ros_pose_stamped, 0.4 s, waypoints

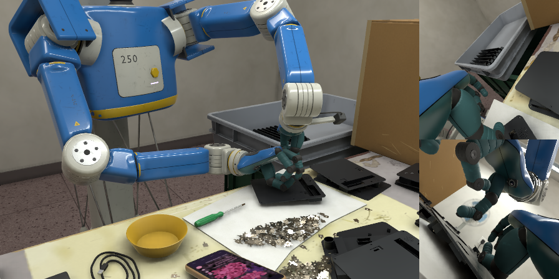R 635 50 792, 87 1 -49, 48 8 87, 0, tips 20 39 103, 18 62 108, 6 34 76. L 555 146 795, 1 10 -99, 79 -61 -6, 34, tips 15 -10 115, 15 -84 116, 6 -34 76. Base. Camera 1022 -606 1155, -67 66 -33, 70 71 0
right_pose: {position: {x: 0.6347, y: 0.0495, z: 0.7920}, orientation: {x: 0.581, y: 0.637, z: 0.347, w: 0.369}}
right_gripper: {position: 0.0000}
right_thumb: {thumb_x: 0.0202, thumb_y: 0.0390, thumb_z: 0.1028}
right_index: {index_x: 0.0178, index_y: 0.0619, index_z: 0.1078}
right_middle: {middle_x: 0.0058, middle_y: 0.0340, middle_z: 0.0761}
left_pose: {position: {x: 0.5551, y: 0.1462, z: 0.7954}, orientation: {x: -0.897, y: -0.438, z: -0.026, w: 0.044}}
left_gripper: {position: 0.0344}
left_thumb: {thumb_x: 0.0154, thumb_y: -0.0098, thumb_z: 0.1148}
left_index: {index_x: 0.0150, index_y: -0.0840, index_z: 0.1157}
left_middle: {middle_x: 0.0060, middle_y: -0.0344, middle_z: 0.0758}
base: {forward: 0.0000, left: 0.0000, turn_left: 0.000}

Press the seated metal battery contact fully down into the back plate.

right_pose: {position: {x: 0.6349, y: 0.0496, z: 0.7914}, orientation: {x: 0.581, y: 0.636, z: 0.347, w: 0.370}}
right_thumb: {thumb_x: 0.0211, thumb_y: 0.0382, thumb_z: 0.1034}
right_index: {index_x: 0.0176, index_y: 0.0615, index_z: 0.1077}
right_middle: {middle_x: 0.0058, middle_y: 0.0347, middle_z: 0.0752}
left_pose: {position: {x: 0.5553, y: 0.1462, z: 0.7953}, orientation: {x: -0.897, y: -0.438, z: -0.026, w: 0.045}}
left_gripper: {position: 0.0346}
left_thumb: {thumb_x: 0.0150, thumb_y: -0.0092, thumb_z: 0.1143}
left_index: {index_x: 0.0148, index_y: -0.0841, index_z: 0.1154}
left_middle: {middle_x: 0.0059, middle_y: -0.0351, middle_z: 0.0749}
base: {forward: 0.0000, left: 0.0001, turn_left: 0.000}
